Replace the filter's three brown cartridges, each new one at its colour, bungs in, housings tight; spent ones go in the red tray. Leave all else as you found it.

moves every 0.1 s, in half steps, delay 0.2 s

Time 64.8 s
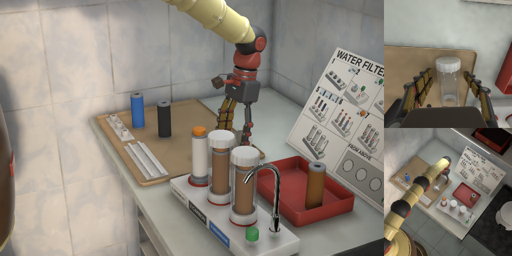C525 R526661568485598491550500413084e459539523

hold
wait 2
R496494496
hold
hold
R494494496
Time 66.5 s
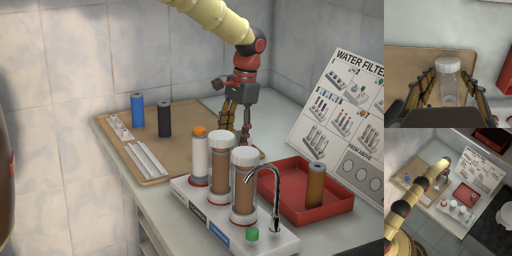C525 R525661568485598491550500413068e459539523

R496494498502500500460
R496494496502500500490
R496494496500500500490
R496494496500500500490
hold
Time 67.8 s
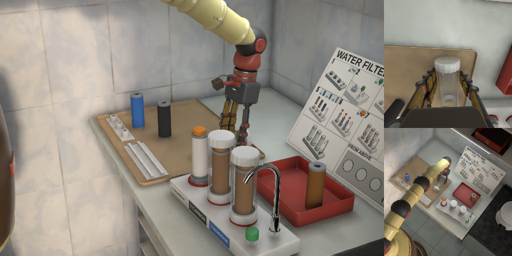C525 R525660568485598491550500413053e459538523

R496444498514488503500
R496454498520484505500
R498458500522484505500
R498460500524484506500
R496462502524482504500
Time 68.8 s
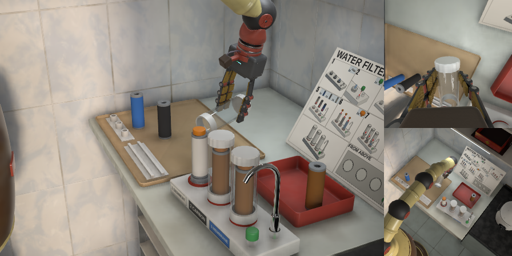C525 R524638570479596520569529433053e461511514

R480490523530480498500
R478490527532480498500
R478492529532480496500
R478494529532480496500
R478494529534480494500
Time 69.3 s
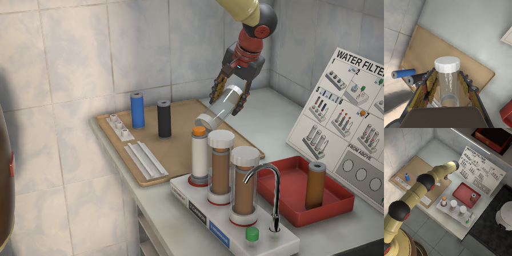C525 R520635576475588541580543458053e462510510

R478496529535482492500
R476496527535484492500
R476494529535484492500
R476494529535484490500
R476496529533484490500
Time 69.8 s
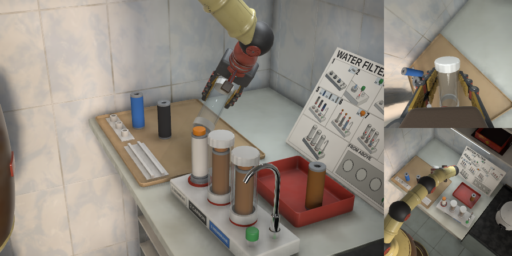C525 R515635585471574561588546486053e462515508

R476496529533486488500
R478496529535488488500
R480498525535490488500
R481502521533490488500
R485504515531490488500
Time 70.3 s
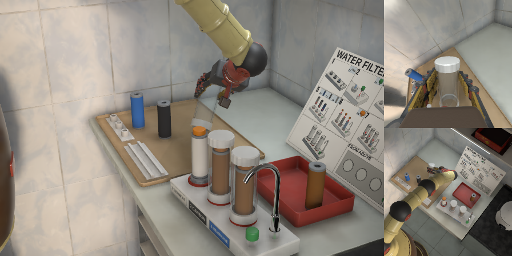C525 R510634594468556577592536512053e461523507

R487508511531492488500
R490510507531494488500
R492508503529494488500
R496506502527496488500
R496504500527498488500
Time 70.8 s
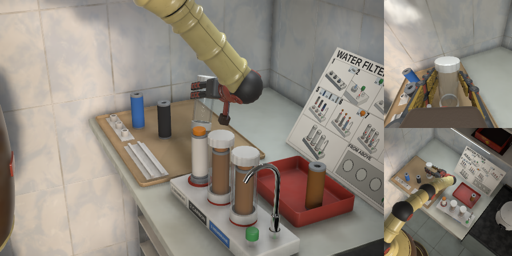C525 R507637599467536587594520528053e461538506

R496504498525498488500
R496504498523498489500
hold
R496498498506500498500
hold
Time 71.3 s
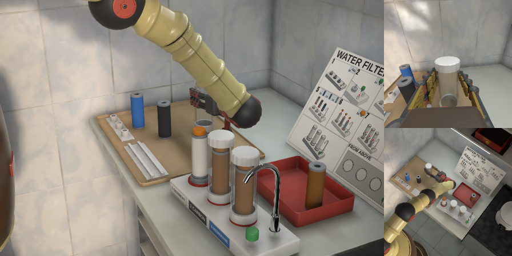C525 R506639599466519592594502534053e460552504

hold
hold
R498498498
R498504498
R498506498
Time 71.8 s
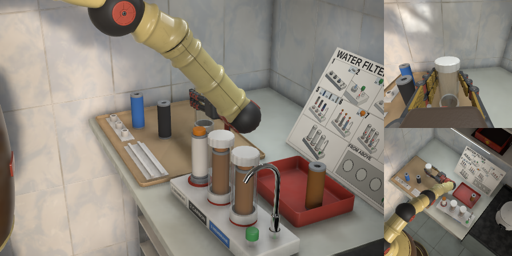C525 R506640599467517593594500534053e460554504

R498506496
R496506496
R496504496
R496494498
hold
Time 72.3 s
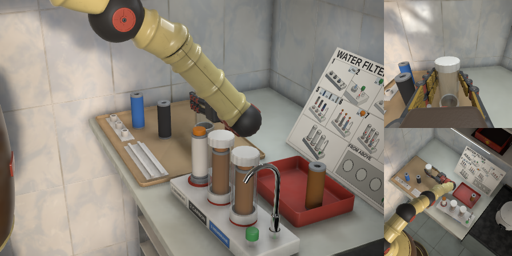C525 R506642599466516593594500534053e460557504

hold
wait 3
R498494498500500500522
hold
hold
hold
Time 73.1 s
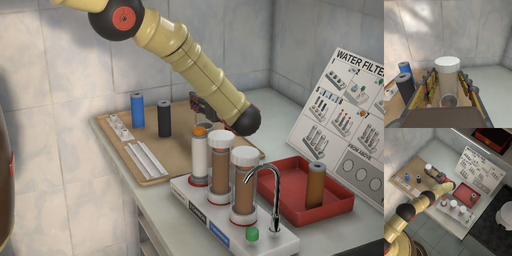C525 R506642600467517593594500534053e460556504

hold
hold
hold
hold
R498486494
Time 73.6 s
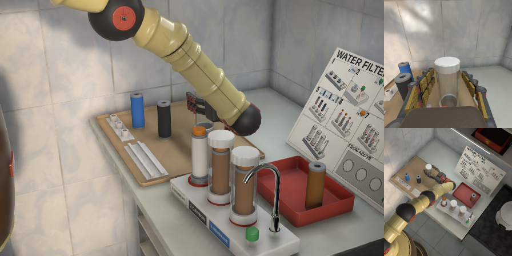C525 R506642600467517593594500534076e460556504

R501466488
R503446482498500498500
R505432478494500498500
R505432480488500495500
R503446484480498493500
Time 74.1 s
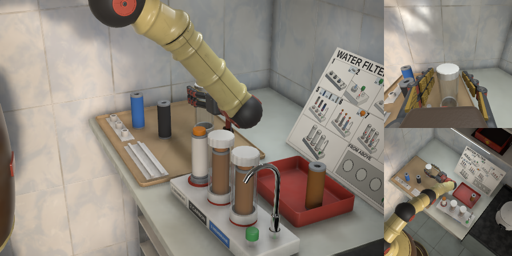C525 R507635597467518593594500533076e461549503

R501462490475498490500
R501470492473498488500
R500472494471498488500
R498474494469498488500
R498474498469498486500
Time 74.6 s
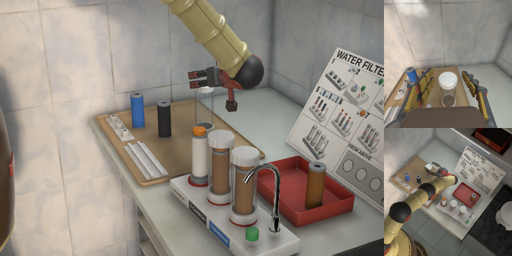C525 R508624594470539587594499533076e460525503

R498476498467498486500
R496478502465498488500
R496480504465498486500
R495482508465498486500
R493482510465498486500
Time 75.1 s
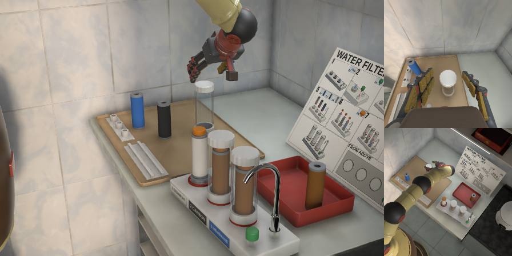C525 R508619594475566571594498535076e454506507

R493482512465498486500
R493486510465498486500
R493490510465498486500
R493492508465498488500
R496496506465500488500
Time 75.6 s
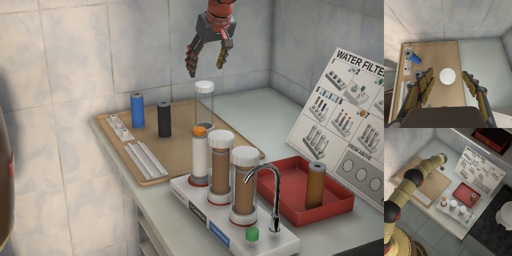C525 R507616597484588545593497538076e447494516

R496500504467500488500
R496504502469498488500
R496506500471498488500
R496506500473498488500
R496504498473500490500
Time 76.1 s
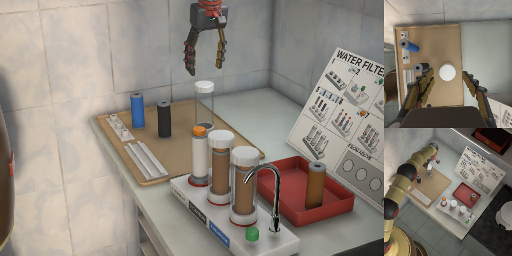C525 R507616599494598517592499540076e443493526

R498502498478500493500
hold
hold
hold
hold
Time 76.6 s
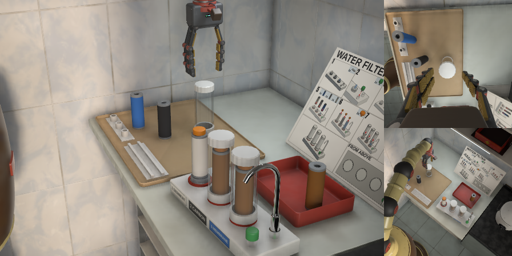C525 R507618600500600500591500540076e440497534

hold
hold
R496500500
hold
hold
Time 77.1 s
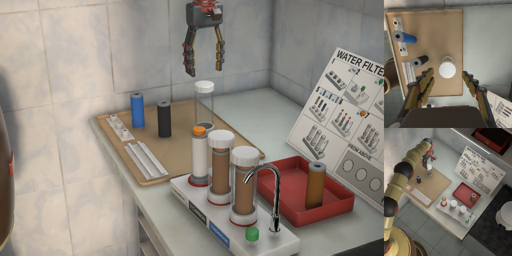C525 R507618600500600500591500540076e440497534

hold
hold
R496512496500500500495
R496530496
R496548496
R498550496500500500505
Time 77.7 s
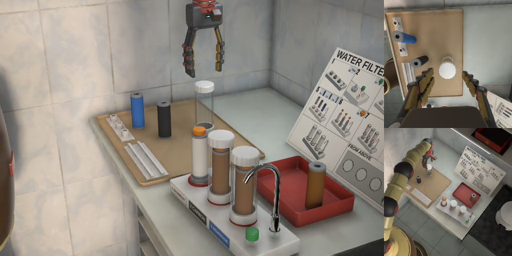C525 R507619600500600500592500540076e440498534

R498542496
R498526498
R496512496
hold
hold
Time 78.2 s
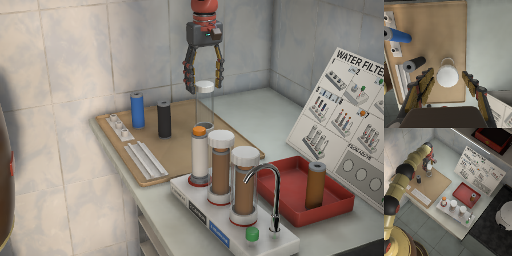C525 R507631600500600500591501540073e442507536

hold
hold
hold
hold
hold
R498492496
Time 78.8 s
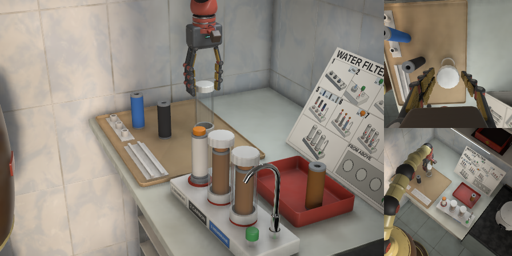C525 R506632600500600500591500540071e442507536

hold
hold
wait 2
R498496498500500498460
R498496496500500498460
R498496496500500500460
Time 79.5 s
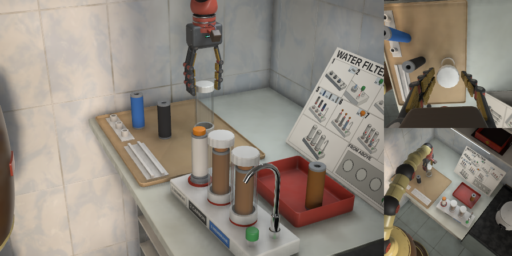C525 R506632599500600500591500540071e442507536

hold
hold
R498494498500500500460
R498494498500500500460
R498496498500500500490
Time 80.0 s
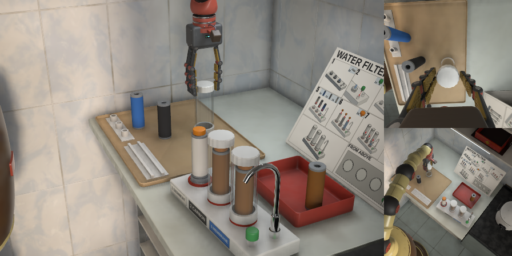C525 R507632599500600500591500540060e442507536

R498496496502500500490
R498496496502500500490
R498492496
R496474498
R496452496
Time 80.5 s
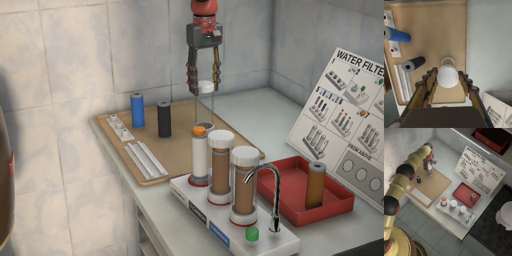C525 R507632599500600500592500540054e442507535

R497430490500492498500
R497420480500484500500
R497424458500478500500
R496436436498474500500
R495446416498472502500
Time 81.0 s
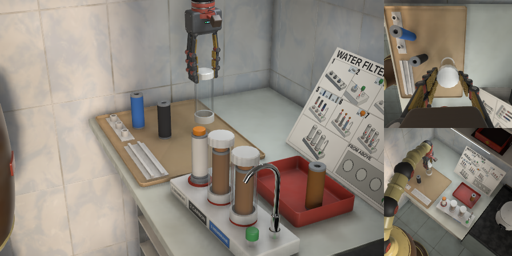C525 R506619598501600500589499546054e440496533

R496448408498470502500
R496450404498468502500
R494448403498466500500
R494448403498464500500
R494450403498464500500
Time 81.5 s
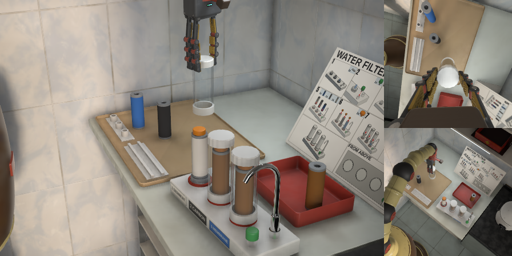C525 R506605577501600500574499568054e437477520

R494450405498464502500
R494450403498464502500
R496448404498466502500
R494450403500466500500
R494454401500466500500
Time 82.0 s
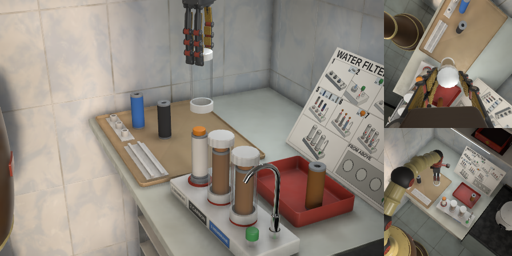C525 R504592551501600500547499588054e432461504

R494462399498468500500
R496476402498470502500
R496492408498470502500
R497508430498472500500
R497518456498476500500
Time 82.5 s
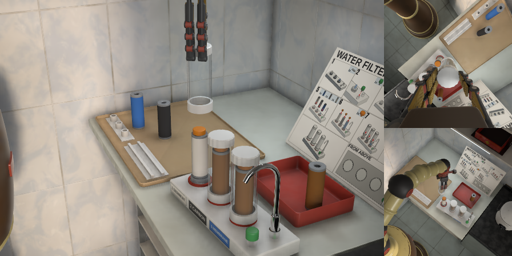C525 R503583526501600501518499598054e425450489

R497512480498486500500
hold
R498496498
hold
hold
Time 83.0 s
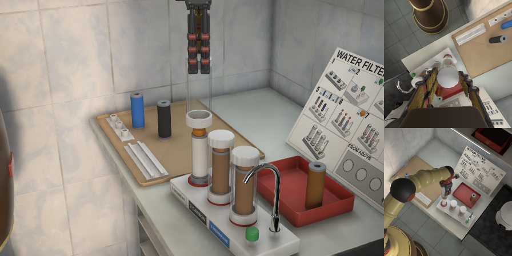C525 R502586515500600500501500600054e426449485

hold
hold
R500496496
hold
hold
